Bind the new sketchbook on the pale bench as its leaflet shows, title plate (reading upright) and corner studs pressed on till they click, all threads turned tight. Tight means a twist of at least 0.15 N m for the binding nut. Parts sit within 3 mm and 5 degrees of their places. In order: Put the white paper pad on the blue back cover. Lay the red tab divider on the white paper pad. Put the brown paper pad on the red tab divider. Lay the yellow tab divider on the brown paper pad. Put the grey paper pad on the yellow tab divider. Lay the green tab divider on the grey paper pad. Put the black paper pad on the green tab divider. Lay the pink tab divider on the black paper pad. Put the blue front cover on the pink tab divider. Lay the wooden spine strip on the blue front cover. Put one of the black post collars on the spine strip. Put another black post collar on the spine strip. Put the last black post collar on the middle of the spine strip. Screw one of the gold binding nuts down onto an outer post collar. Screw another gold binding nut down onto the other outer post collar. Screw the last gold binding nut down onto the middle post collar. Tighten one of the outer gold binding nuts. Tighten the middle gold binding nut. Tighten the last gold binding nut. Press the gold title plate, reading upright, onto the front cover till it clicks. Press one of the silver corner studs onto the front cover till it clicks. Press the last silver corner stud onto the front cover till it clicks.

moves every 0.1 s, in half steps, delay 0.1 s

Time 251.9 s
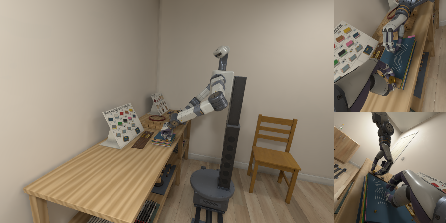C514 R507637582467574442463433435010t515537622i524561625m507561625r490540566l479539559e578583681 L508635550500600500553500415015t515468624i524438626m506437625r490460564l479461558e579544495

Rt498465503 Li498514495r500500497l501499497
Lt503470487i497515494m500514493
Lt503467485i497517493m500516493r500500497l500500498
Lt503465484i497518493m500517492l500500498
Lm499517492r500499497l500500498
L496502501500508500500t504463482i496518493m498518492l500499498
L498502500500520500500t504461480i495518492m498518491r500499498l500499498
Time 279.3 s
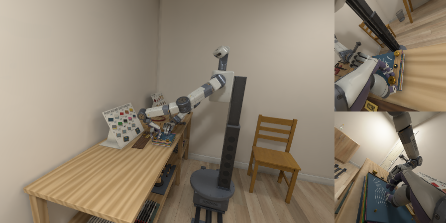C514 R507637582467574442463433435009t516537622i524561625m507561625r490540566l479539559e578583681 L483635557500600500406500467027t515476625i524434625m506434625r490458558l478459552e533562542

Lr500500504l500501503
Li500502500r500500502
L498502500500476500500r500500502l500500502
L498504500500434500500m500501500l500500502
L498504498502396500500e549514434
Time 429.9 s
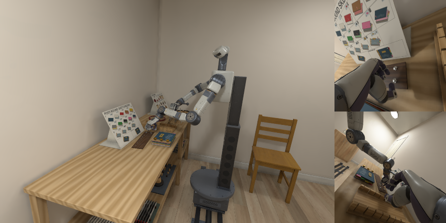C514 R523609669468576443464435433015t515532624i524562625m507561625r490540566l479539559e603550754 L470641608500600500596500529014t517474606i517432607m506457574r490460566l479461559e556592559

hold
L500522498
L500540498
L500544498
L498528500t500495500i500504500e498498502
L500514500
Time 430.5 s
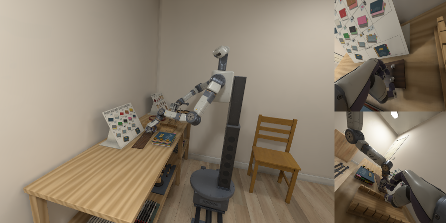C514 R523609669468576443463435433015t515532624i524562625m507561625r490540566l479539559e603550754 L470647608501600500596499529014t517474606i517432607m506457574r490460566l479461559e557592560

Li500504500
Li500504500
Lt500499500i500504500
Lt500499500i500504500
Lt500498500i500504500
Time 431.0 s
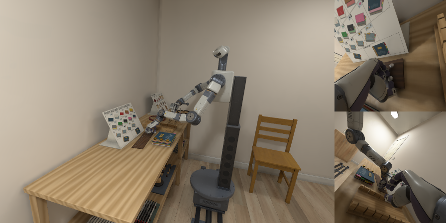C514 R523609669468576443464435433015t515532624i524562625m507561625r490540566l479539559e603550754 L470649608500600500596500529006t517469606i518437607m506457574r490460566l479461559e556592560

Lt500497500i500504500
Lt500497500i500504500
Lt501500500i500501500
Lt501497498i501504498m500500498r500500499l500500499
Lt501493496i501507496m500500497r500500497l500500497
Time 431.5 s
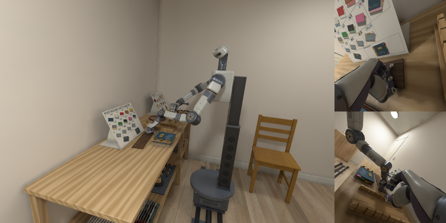C514 R523609669468576443464435433015t515532624i524562625m507561625r490540566l479539559e603550754 L470649608500600500596500529003t517467607i518440608m506457574r490460566l479461559e556592560

L500502500t501492496i502508496m500500497l501500497
L500494500t501492496i502509496m500500497r500500497
L500486500t501492497m500500497r500500497l501499498
L498474500m500500497l500500498
L498464500m500500497r500500497l500500498
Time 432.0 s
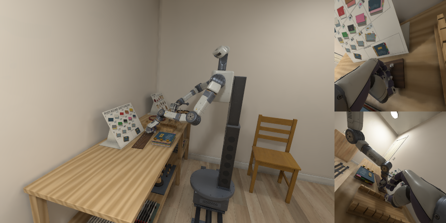C514 R523609669468576443464435433015t515532624i524562625m507561625r490540566l479539559e603550754 L470648608500600500596500529002t518466606i519440607m506457570r490460562l479460556e556592559

L500452500t500492496m500500497r500499497l500500498
L506442497
L527436492m500500497r500499498l500499498
L552440484
L587460473
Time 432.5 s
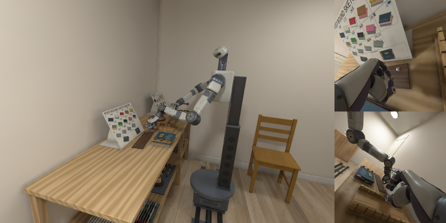C514 R523609669468576443463435433015t515532624i524562625m507561625r490540566l479539559e603550754 L472636607500600500596500529002t518466606i519440608m506456566r490459558l479460553e556591556

L604486466m500499498r500499499l500499499e563510432
L592512468e558508443
L562526479e543504463
L527524490r499499499
L508512499
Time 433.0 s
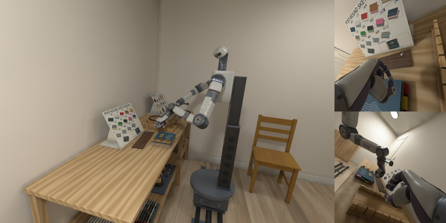C514 R523609669468576443464435433015t515532624i524562625m507561625r490540566l479539559e603550754 L492633601500600500596500529002t518466606i519440608m506455563r490458557l478458551e569593543

hold
hold
hold
hold
hold
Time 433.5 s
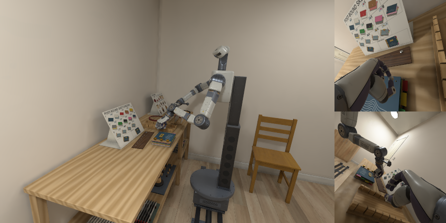C514 R523609669468576443463435433015t515532624i524562625m507561625r490540566l479539559e603550754 L493634600500600500596500529002t518466606i519440608m506455563r490457556l478458551e570593543

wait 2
L502516498
L503530493
L503534495
L502526498
L502516500
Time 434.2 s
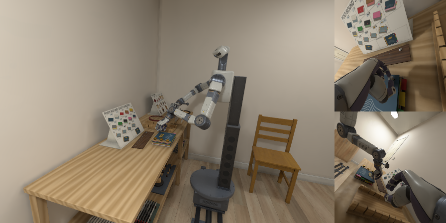C514 R523609669468576443464435433015t515532624i524562625m507561625r490540566l479539559e603550754 L493639600500600500596500529002t518466606i519440608m506455563r490457556l478458551e571593543

L500510500
hold
L500504500
hold
hold
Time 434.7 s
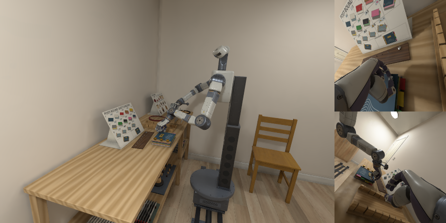C514 R523609669468576443464435433015t515532624i524562625m507561625r490540566l479539559e603550754 L493641600500600500596500529003t518466606i519440608m506455563r490457556l478458551e572594543

L500504500
L500506500
hold
hold
hold
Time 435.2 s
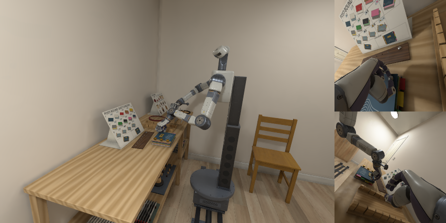C514 R523609669468576443464435433015t515532624i524562625m507561625r490540566l479539559e603550754 L493641600500600500596500529002t517466606i519441607m506455563r490457556l478458551e572594543

Lt502494498
Lt502493497
hold
hold
Lt500496499i500504498
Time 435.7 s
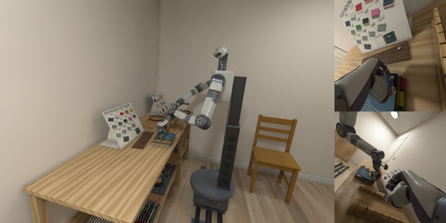C514 R523609669468576443464435433015t515532624i524562625m507561625r490540566l479539559e603550754 L493641600500600500596500529002t518466606i519441607m506455563r490457556l478458551e572594543

Lt499500500i500501500
Lt500502500i500498500
Lt500505501i500496500
Lt501505502i500496500
Lt500503500i500497500
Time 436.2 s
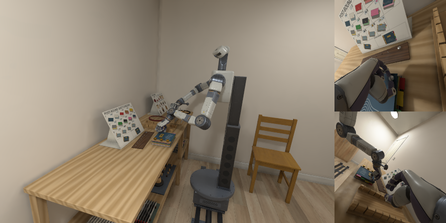C514 R523609669468576443464435433015t515532624i524562625m507561625r490540566l479539559e603550754 L493642600500600500596499529007t517469606i519438607m506455563r490457556l478458551e572594543

Li499498500m500501505r500502503l500500502
hold
L500496500i499499500m500500506r500501506l501502505
L500490500m500500506r500500504l501501503
L498484500m500500505r501501503l500500503
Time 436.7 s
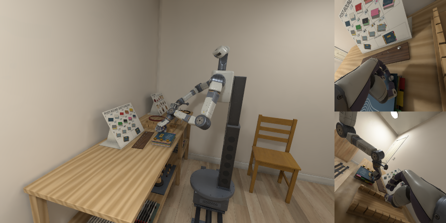C514 R523609669468576443464435433015t515532624i524562625m507561625r490540566l479539559e603550754 L493641600500600500596500529009t517471606i518436607m506456569r490459561l478460555e572594543

L496480503m500500504r500501503l500500502
L496484503r500501503
hold
Lm500500501r500500502l500500501
Lr500499501
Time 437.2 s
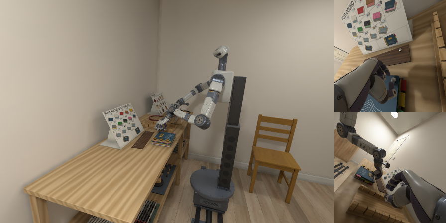C514 R523609669468576443464435433015t515532624i524562625m507561625r490540566l479539559e603550754 L493638600500600500596500529010t517471606i518435607m506456574r490461565l478460558e571594543

hold
Ll501501501
hold
hold
L498500500
Lt500495500i500505500
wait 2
Li500505500
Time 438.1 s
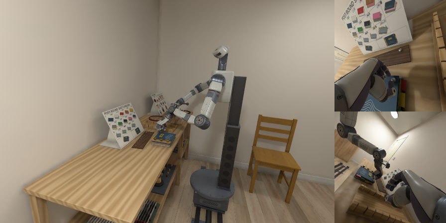C514 R523609669468576443464435433015t515532624i524562625m507561625r490540566l479539559e603550754 L493638600500600500596500529004t517467606i518439608m506457574r490460566l479461559e571594543

hold
Lt500499500i500505500
Lt500498500i500505500
Lt500497500i500505500
Lt500497500i500504500
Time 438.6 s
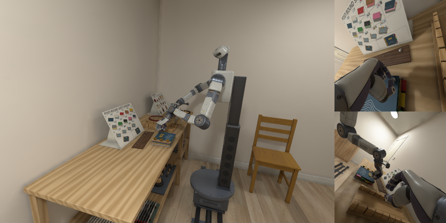C514 R523609669468576443464435433015t515532624i524562625m507561625r490540566l479539559e603550754 L493638600500600500596500529000t517464606i519445608m506457574r490460566l479461559e571594543

Lt500497500
Lt500497500
L500502500t500496500
L500506500t500496500i500501499
L500512500t500499499i500502498
L500514500t501499499i501504498m500500498r500500498l500500499
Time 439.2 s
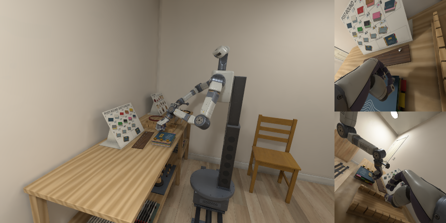C514 R523609669468576443464435433015t515532624i524562625m507561625r490540566l479539559e603550754 L492639600500600500596500529000t517459607i519447608m506456574r490460566l479461559e571594543

L500516500m500500497r500500497l500500498
L502518500t501495497i501507497m500500497l500500497
L502522500t502491495i502509495m500500497r500500497
L502526500t502489495i502510495m500500497r500500497l501499498
L504526499m500500497l501499498
